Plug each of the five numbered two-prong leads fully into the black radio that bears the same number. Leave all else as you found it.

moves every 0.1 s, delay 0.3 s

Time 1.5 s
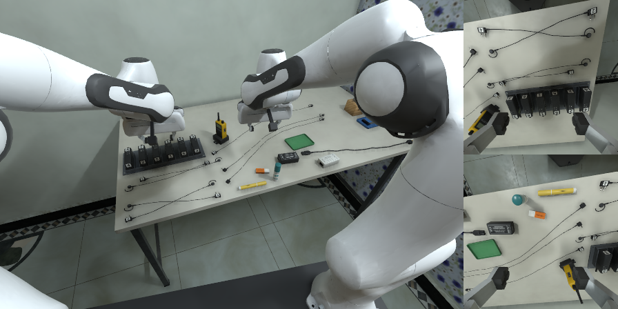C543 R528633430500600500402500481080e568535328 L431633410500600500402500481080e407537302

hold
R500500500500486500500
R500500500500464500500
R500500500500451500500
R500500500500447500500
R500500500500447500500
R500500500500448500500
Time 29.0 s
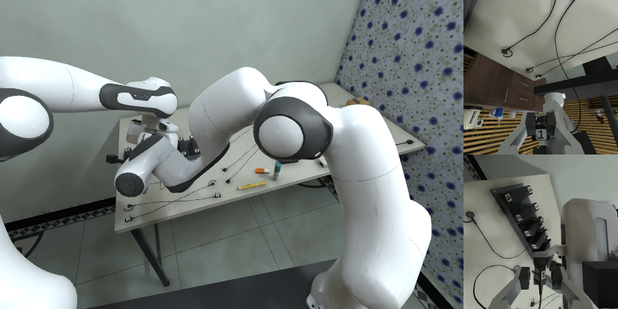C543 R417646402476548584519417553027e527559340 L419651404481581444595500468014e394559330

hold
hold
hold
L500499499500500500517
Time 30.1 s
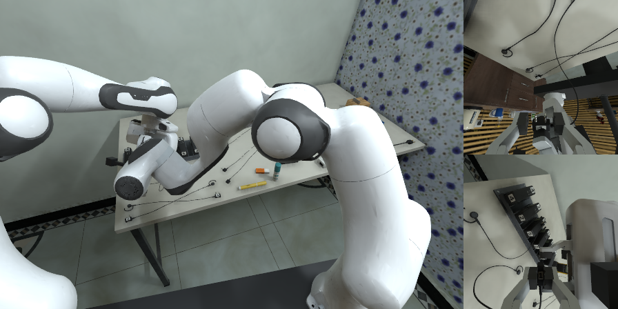C543 R417647401476548584519417553008e526560340 L419650404481581445595500468031e394559330

R519486490494504507500 L490482512508494500500
R533485501491506508500 L478478513511492501500
R542489517489508509500 L466479512513490501500
R542494528489509510500 L462482509514490500500
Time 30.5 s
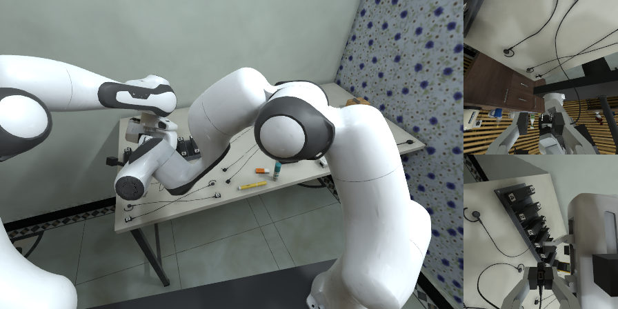C543 R418646398475549584522419554008e528557339 L418648405482582446595501470031e394558329

R538499535489509510500 L459485507514489499500
R535503540489509510500 L458487506513489499500
R532505542489510510500 L457489504513489499500
R529506544490510510500 L457490503513489498500
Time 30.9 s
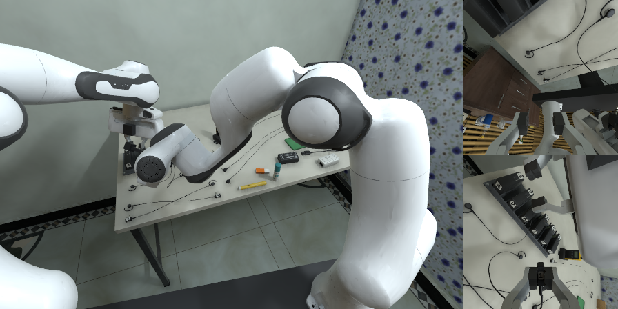C543 R434641404476557578539432562008e539548338 L405639410487591461598507484031e390550321

R524509545490510509500 L457491503513489498500
R520512547490510509500 L457492503513489498500
R514514548491510509500 L457493501512489497500
R507516548491511509500 L457493501512488496500
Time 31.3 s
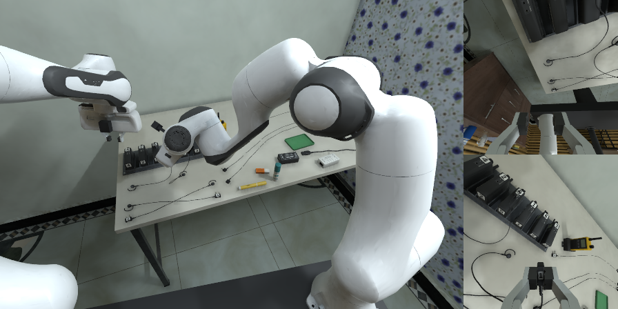C543 R447642419478565572556448564008e545548344 L389635412493597475600507500031e387543310

R494520544491511508500 L461494501511489496500
R481523539491511508500 L470496500508492497500
R469524529491512508500 L482498500505496499500
R460523519492512508500
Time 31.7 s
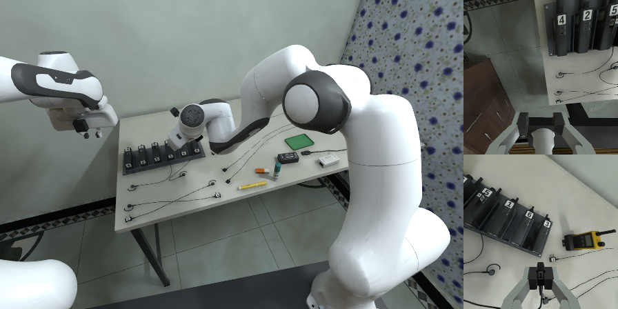C543 R454647440480574565572466561008e547557356 L370631413500600493598502518031e385539303

R453521508493512507500
R451519501492512506500 L501500500500500500500
R455516496493511506500 L500500500
R465511494496509505500
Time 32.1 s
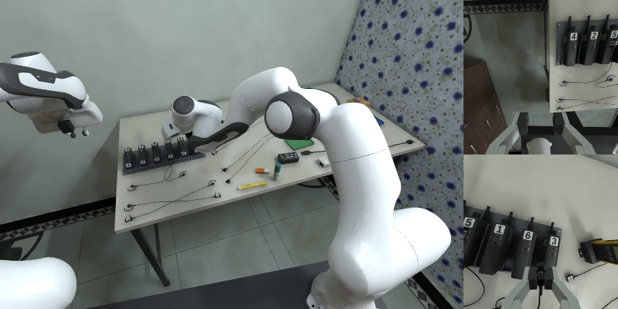C543 R442659456482582554586487549008e540577367 L359630413503600504596496528031e384539301

R478507495498505503500
R490503497
R497501499500500500500
hold
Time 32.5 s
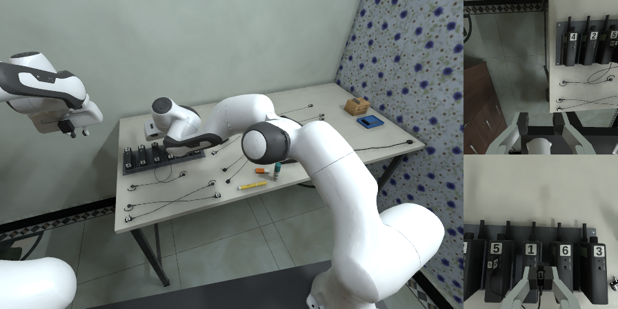C543 R424666456483586548594499534008e527597366 L359630413503600504596496528031e384539301

hold
R500500499
hold
R500502499
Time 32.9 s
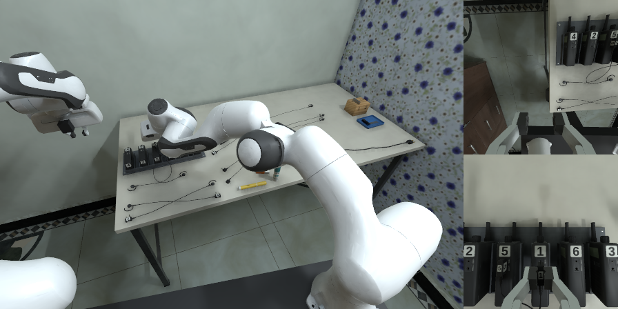C543 R421666455483587547594500533008e525600365 L359630413503600504596496528031e384539301

R500505499500501499500
R500507499
R499505499
R500504500
